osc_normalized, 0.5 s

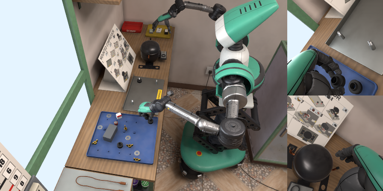R 523 -296 1042, -1 0 -100, 100 0 -1, 96, tips 15 -12 123, 21 106 124, 4 106 125, -13 107 122, -28 104 102. L 467 337 868, 1 1 -100, -93 38 0, 23, tips 15 -25 124, 24 -62 126, 6 -64 125, -10 -41 59, -22 -40 54. Base. Camera 288 1082 1848, 18 -66 -73, -97 -26 0

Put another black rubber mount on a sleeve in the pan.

[0.000, 0.000, 0.000, 0.000, 0.000, 0.000, -1.00, 0.000, 0.000, 0.000, 0.000, 0.000, 0.000, 0.000, 0.000, 0.000, 0.000, 0.000, 0.000, 0.000, 0.000, 0.000, 0.051, -0.733, 0.090, -0.012, 0.009, 0.000, 0.82, 0.000, 0.000, 0.000, 0.000, 0.000, 0.000, 0.000, 0.000, 0.000, 0.000, 0.000, 0.000, 0.000, 0.000, 0.000, 0.000, 0.000, 0.000]
